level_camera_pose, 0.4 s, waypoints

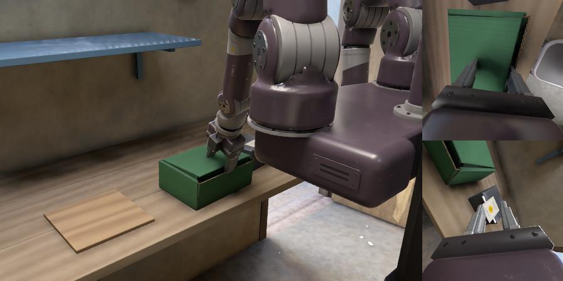R 200 408 1103, -81 40 44, -18 -87 46, 35. L 26 443 990, -13 89 43, 62 41 -66, 65. Base. Camera 538, 0 36 93, 100 0 0
R550602526419540544482413546035 L507611497487589543562541434065 B500500500

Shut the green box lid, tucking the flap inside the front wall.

R555610529432547556466412531031 L507615496487590542561540432068
